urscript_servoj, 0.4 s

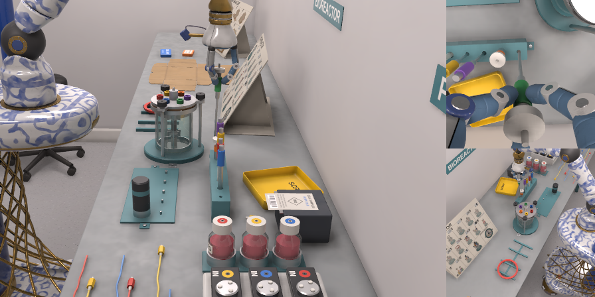R joints -9 33 -10 81 6 68 -67, 580 23 277, -1 0 -100, 42 91 -1, 12, tips 0 -12 146, 12 7 146, -14 8 146. Torso joints 578. Base. Camera 702 -1297 668, -7 91 -41, 100 9 3
servoj([-0.1589, 0.5738, -0.1740, 1.4069, 0.1022, 1.1835, -1.1629])
rq_move(234)
set_thumb([0.000, -0.012, 0.146])
set_index([0.012, 0.007, 0.146])
set_middle([-0.014, 0.008, 0.146])
set_torso([0.578])
set_base([0.000, 0.000, 0.0000])

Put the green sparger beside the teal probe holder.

servoj([-0.1432, 0.6048, -0.1624, 1.4208, 0.0984, 1.1286, -1.2068])
rq_move(255)
set_thumb([0.000, 0.003, 0.138])
set_index([-0.006, -0.003, 0.134])
set_middle([0.004, -0.002, 0.135])
set_base([0.000, 0.000, 0.0001])
